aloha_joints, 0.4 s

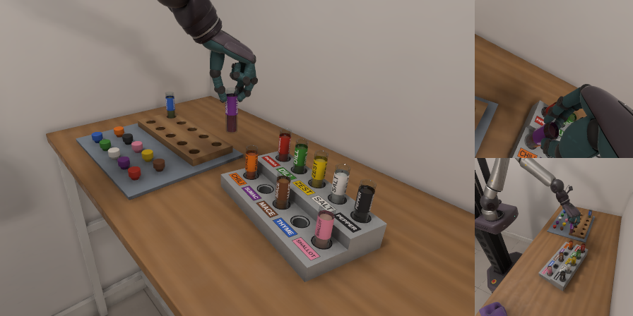R joints -48 33 -47 95 15 27 17, 613 91 210, 0 0 -100, 97 -26 0, 18, tips 15 29 125, 24 61 126, 6 62 125, -10 43 56, -22 42 51. Torso joints 684. Base. Camera 184 -438 435, 57 67 -48, 77 -64 2
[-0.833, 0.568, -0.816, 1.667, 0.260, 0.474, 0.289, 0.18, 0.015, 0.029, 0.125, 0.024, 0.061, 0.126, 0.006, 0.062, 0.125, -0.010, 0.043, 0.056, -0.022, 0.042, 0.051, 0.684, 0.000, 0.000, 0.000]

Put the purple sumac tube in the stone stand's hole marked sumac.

[-0.504, 0.559, -0.639, 1.728, 0.347, 0.341, 0.057, 0.03, 0.018, 0.053, 0.117, 0.021, 0.047, 0.121, 0.006, 0.053, 0.121, -0.010, 0.043, 0.056, -0.022, 0.042, 0.051, 0.684, 0.000, 0.000, 0.000]
